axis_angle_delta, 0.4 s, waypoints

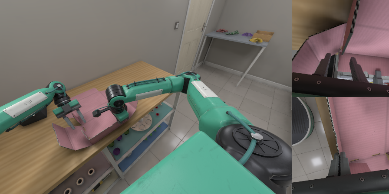R 492 -118 71, 16 4 -99, 97 16 17, 3. L 590 70 72, -67 -14 -73, 16 -99 4, 46. Base. Head -34 43. Camera 125 -47 567, 61 -41 -68, -56 -83 0

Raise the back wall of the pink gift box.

right position: 1.0 0.2 0.0; rotation: -0.21 0.98 0.00 9.3; gripper: 0.0
left position: 6.7 1.6 -1.7; rotation: -0.75 -0.65 0.14 6.2
base: 0.0 0.0 0.0
